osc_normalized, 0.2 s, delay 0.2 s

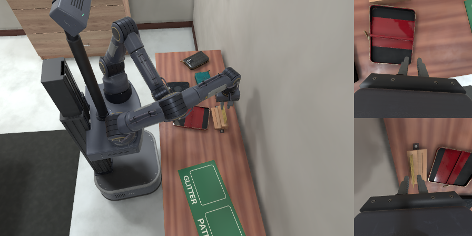R 599 -159 117, 5 0 -100, -99 13 -5, 22. L 350 -163 66, 32 -12 -94, -36 -93 -1, 22. Base. Camera 193 -875 1210, 12 53 -84, 98 -20 1

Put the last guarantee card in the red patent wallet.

[-0.003, 0.003, -0.068, 0.000, 0.000, 0.000, 0.60, -0.002, 0.011, -0.076, 0.000, 0.000, 0.000, 0.59, 0.000, 0.000, 0.000]
